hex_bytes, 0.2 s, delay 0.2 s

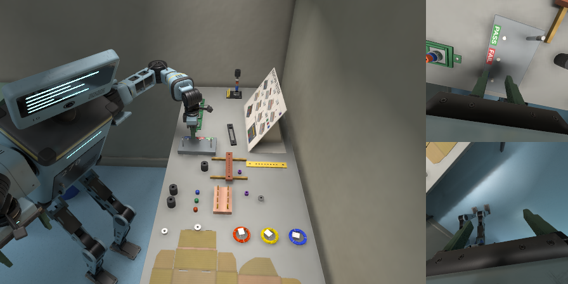R -496 706 409, 0 100 0, -45 0 -89, 110. L -99 904 1120, 0 100 1, -3 1 -100, 37. Base. Camera 983, 0 65 76, 100 0 0

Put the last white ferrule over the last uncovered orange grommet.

8008008008008008000007DBA4B7FF7F38007E3AA5800800800
